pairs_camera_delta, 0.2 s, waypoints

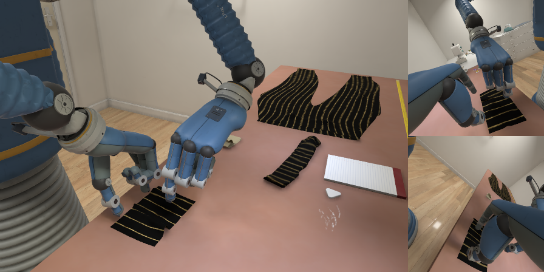R -178 143 725, 12 91 40, 51 -40 76, 44, tips 26 27 198, 26 123 200, 11 70 119, -18 65 107. L -50 115 701, -26 91 33, 45 -19 87, 44, tips 26 -27 198, 27 -123 200, 11 -70 120, -19 -65 107. Camera 521, 0 -89 -46

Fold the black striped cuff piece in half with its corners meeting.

R: position x=-1 y=+0 z=+0 rotation rx=+0.7 ry=-0.3 rz=-0.1 grip=-1 thumb thumb_x=+0 thumb_y=-1 thumb_z=+0 index index_x=+0 index_y=-1 index_z=+0 middle middle_x=+0 middle_y=+0 middle_z=+0 ring ring_x=+1 ring_y=+0 ring_z=+0 | L: position x=-39 y=+47 z=-18 rotation rx=+9.5 ry=+5.6 rz=-5.1 grip=-1 thumb thumb_x=+0 thumb_y=+0 thumb_z=+0 middle middle_x=+0 middle_y=+0 middle_z=+0 ring ring_x=+0 ring_y=+0 ring_z=+0
